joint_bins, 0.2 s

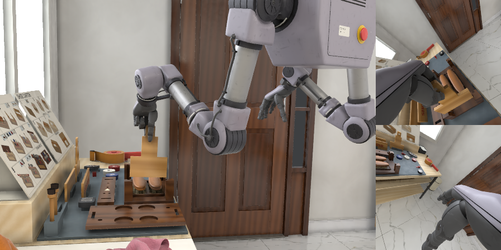R joints -8 16 142 11 -96 12, 380 -301 293, 0 0 -100, 100 0 0, 96, tips 15 -12 123, 26 105 124, 5 106 125, -16 106 122, -40 102 103. L joints 9 1 118 18 -93 -23, 483 221 241, -1 0 -100, -87 49 0, 2, tips 14 -37 124, 21 -53 126, 5 -54 125, -12 -43 56, -28 -41 51. Torso joints 584. Base. Camera -586 942 438, 76 -63 -12, -64 -77 2

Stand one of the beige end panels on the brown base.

128 129 128 129 128 129 255 128 128 128 128 128 128 128 128 128 128 128 128 128 128 128 125 134 128 139 134 132 0 128 128 128 128 128 128 128 128 128 128 128 128 128 128 128 128 128 128 128
